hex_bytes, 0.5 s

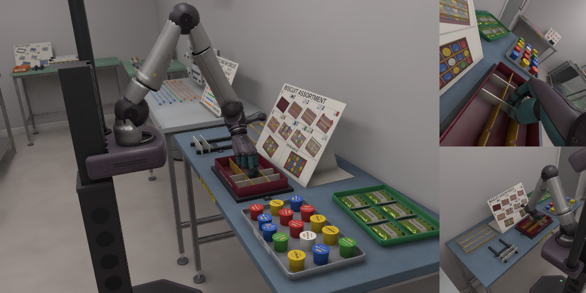R 67 572 1305, 3 100 -6, 26 -6 -96, 0, tips 15 38 124, 24 52 126, 6 53 124, -10 43 56, -22 41 51. Base. Camera 1460, -3 34 94, 100 7 0

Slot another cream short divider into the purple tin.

800800800800800800D237FE79E8047FF88A7FE80187280C8027DC86580A7E2857800800800
